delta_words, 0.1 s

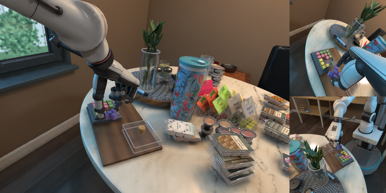R -82 320 460, -7 100 -7, 52 9 85, 29, tips 21 32 177, 21 101 178, 9 64 89, -14 60 80, -31 60 72. Camera 401, 5 49 87, 99 -11 0

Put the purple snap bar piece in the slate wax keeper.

R left 6 away 20 cw 9 close 15t501515497i502485497m500499501r500500500l501500500
